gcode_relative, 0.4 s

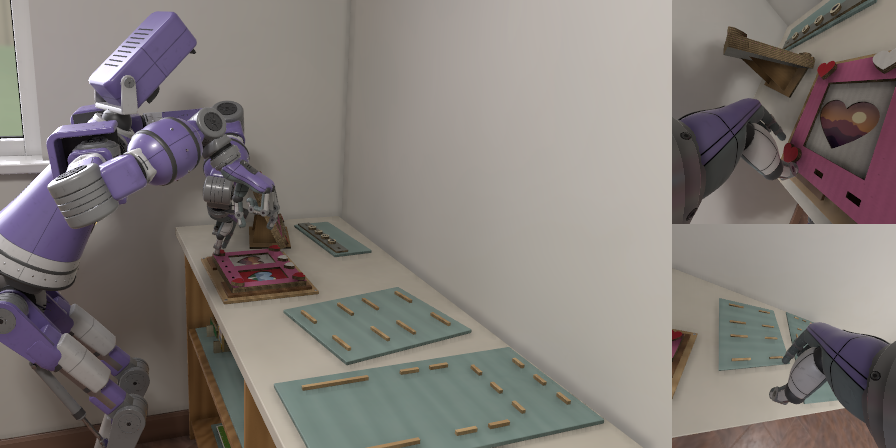R 401 -360 252, 0 0 -100, 94 -34 0, 27, tips 15 18 125, 15 76 126, 6 43 74, -10 40 66. L 354 70 53, -23 12 -97, -42 -91 -1, 26, tips 15 -18 125, 15 -75 126, 7 -44 74, -10 -40 66. Base. Camera 241 -1713 661, 23 93 -29, 97 -23 4

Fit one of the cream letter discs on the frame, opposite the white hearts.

T1 G91 G1 X0.0 Y0.0 Z0.0 A0.0 B0.0 C0.0 S27.4
T2 G91 G1 X-0.1 Y-0.2 Z22.5 A0.0 B0.0 C0.0 S25.9
